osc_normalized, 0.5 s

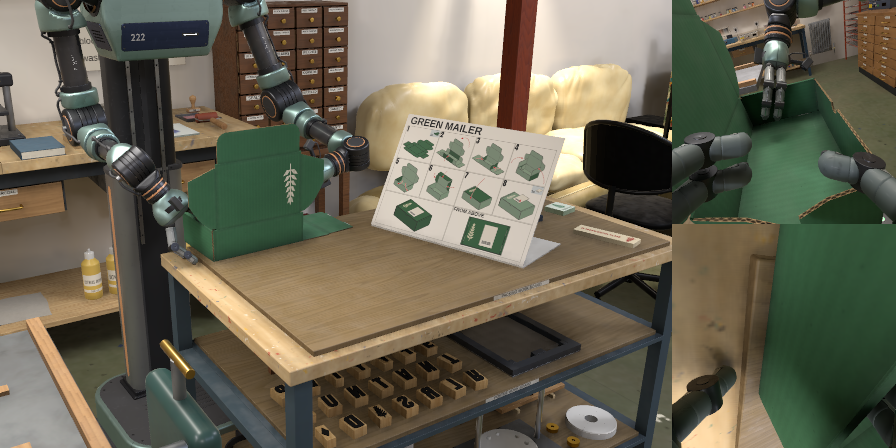R 459 -82 38, 34 52 -78, -21 85 48, 77, tips 0 -45 145, 12 49 146, -12 48 147. L 426 138 121, -2 -97 -25, -95 9 -28, 44, tips 0 32 130, 12 -29 130, -12 -29 130. Base. Camera 1887 -741 636, -77 55 -33, 58 81 0

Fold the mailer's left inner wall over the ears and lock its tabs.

[-0.084, -0.054, 0.420, 0.164, 0.288, -0.101, -0.29, 0.000, -0.015, -0.003, 0.000, 0.000, 0.000, 0.000, 0.000, 0.000, -0.054, 0.249, 0.046, 0.295, -0.399, -0.155, 0.29, 0.000, 0.000, 0.000, 0.000, 0.000, 0.000, 0.000, 0.000, 0.000, 0.000, 0.000, 0.000]
